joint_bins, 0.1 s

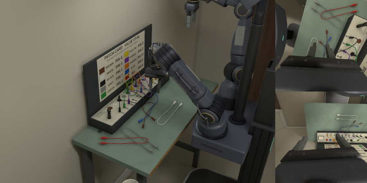R joints -40 8 -40 66 -16 108 -9, 392 -307 464, -1 0 -100, -10 100 0, 100. L joints 0 37 39 99 -46 88 -18, 408 114 208, -8 29 -95, 97 26 0, 32. Torso joints 517. Base. Camera -249 1397 1110, 43 -73 -53, -86 -51 0

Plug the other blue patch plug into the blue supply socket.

128 128 128 128 128 128 128 232 123 142 119 126 112 130 123 75 128 128 128 128
